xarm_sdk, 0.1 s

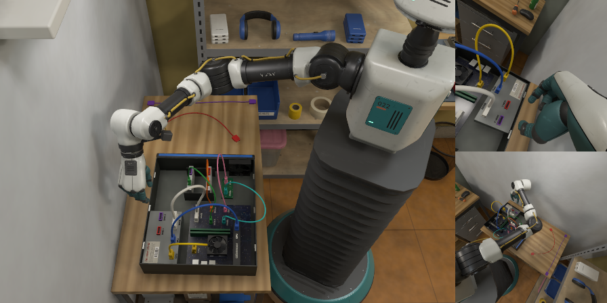R 431 -534 251, -14 6 -99, 92 38 -10, 20, tips 15 22 124, 15 72 125, 7 44 74, -10 40 66, -22 39 60. Base. Camera 829 -69 1215, -53 -27 -81, -45 89 0
arm.set_servo_cartesian([431.1, -534.0, 251.1, -174.0, -5.9, 111.8])
arm.set_gripper_position(181)
arm.move_thumb(15.0, 22.2, 124.2)
arm.move_index(15.3, 71.7, 125.4)
arm.move_middle(6.6, 43.6, 74.3)
arm.move_ring(-10.2, 39.8, 66.1)
arm.move_little(-21.7, 38.8, 59.6)
base.move(0.0, 0.0, 0.0)

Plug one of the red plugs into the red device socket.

arm.set_servo_cartesian([430.3, -534.7, 250.7, -174.1, -6.0, 111.8])
arm.set_gripper_position(182)
arm.move_thumb(15.2, 22.1, 124.2)
arm.move_index(15.2, 71.8, 125.4)
arm.move_middle(6.6, 43.6, 73.9)
arm.move_ring(-10.2, 39.8, 66.0)
arm.move_little(-21.5, 38.8, 59.7)
base.move(-33.4, -17.3, 0.2)
